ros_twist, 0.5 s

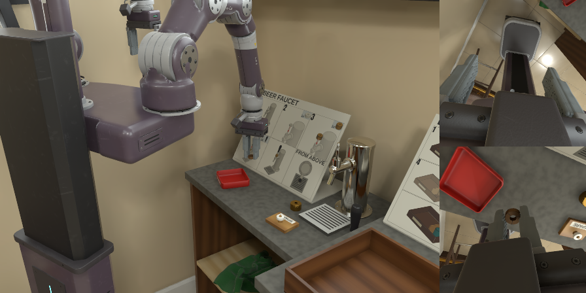R 458 -173 132, -1 -1 -100, 14 -99 1, 21. L 321 122 461, 0 0 -100, 0 -100 0, 94. Base. Camera -603 -763 674, 76 51 -39, 55 -83 -2

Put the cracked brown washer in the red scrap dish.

right_twist: {linear: {x: 0.017, y: 0.153, z: -0.088}, angular: {x: -0.01, y: 0.00, z: 0.17}}
right_gripper: {position: 0.016}
left_twist: {linear: {x: 0.000, y: 0.002, z: 0.000}, angular: {x: 0.00, y: 0.00, z: 0.00}}
left_gripper: {position: 0.094}
cmd_vel: {linear: {x: 0.000, y: 0.000}, angular: {z: 0.000}}
